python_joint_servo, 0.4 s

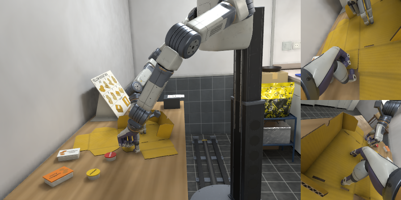R joints 45 25 -84 71 -90 39 119, 475 -34 815, 1 1 -100, 3 100 1, 95, tips 15 -9 124, 24 101 126, 7 101 124, -10 41 65, -21 40 59. L joints 71 26 -140 59 20 17 63, 554 187 797, 0 1 -100, -48 88 1, 0, tips 15 -24 108, 20 -35 72, 6 -43 75, -10 -40 66, -21 -39 59. Torso joints 874. Base. Camera 633 1199 1275, -17 -96 -24, -98 19 -7
right.servo_j([0.787, 0.443, -1.461, 1.231, -1.565, 0.678, 2.078])
right.gripper.move(0.095)
right.move_thumb(0.015, -0.009, 0.124)
right.move_index(0.024, 0.101, 0.126)
right.move_middle(0.007, 0.101, 0.124)
right.move_ring(-0.010, 0.041, 0.065)
right.move_little(-0.021, 0.040, 0.059)
left.servo_j([1.240, 0.449, -2.435, 1.032, 0.347, 0.303, 1.104])
left.gripper.move(0.000)
left.move_thumb(0.015, -0.024, 0.108)
left.move_index(0.020, -0.035, 0.072)
left.move_middle(0.006, -0.043, 0.075)
left.move_ring(-0.010, -0.040, 0.066)
left.move_little(-0.021, -0.039, 0.059)
torso.move(0.874)
base.move(0.000, 0.000, 0.000)

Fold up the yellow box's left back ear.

right.servo_j([0.776, 0.427, -1.462, 1.188, -1.553, 0.685, 2.046])
right.gripper.move(0.092)
right.move_thumb(0.015, -0.006, 0.124)
right.move_index(0.024, 0.102, 0.125)
right.move_middle(0.007, 0.101, 0.125)
left.servo_j([1.142, 0.543, -2.224, 0.968, 0.291, 0.517, 1.075])
left.move_thumb(0.017, -0.027, 0.106)
left.move_index(0.020, -0.035, 0.073)
left.move_little(-0.021, -0.039, 0.060)
